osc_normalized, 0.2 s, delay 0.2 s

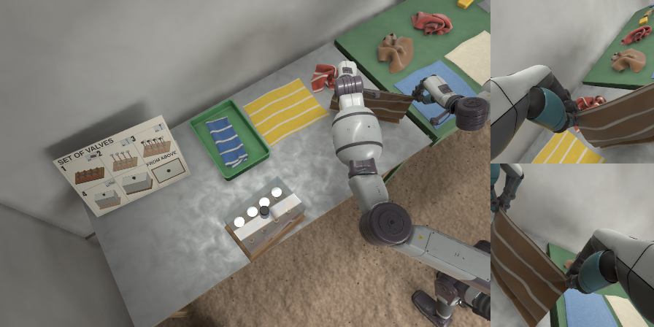R 795 -77 208, 38 -16 -91, 83 -37 41, 0, tips 20 52 154, 27 65 155, 6 61 154. L 1012 105 208, 19 -18 -96, -72 64 -27, 0, tips 21 -49 154, 32 -62 155, 6 -60 153. Base. Camera 526 851 1268, 37 -20 -91, -58 -81 -6

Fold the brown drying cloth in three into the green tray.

[0.078, -0.088, 0.080, 0.000, 0.015, -0.032, 1.00, 0.000, 0.000, 0.000, 0.000, 0.000, 0.000, 0.000, 0.000, 0.000, 0.080, -0.091, 0.077, 0.012, 0.009, -0.016, 1.00, 0.000, 0.000, 0.000, 0.000, 0.000, 0.000, 0.000, 0.000, 0.000, 0.000, 0.000, 0.000]
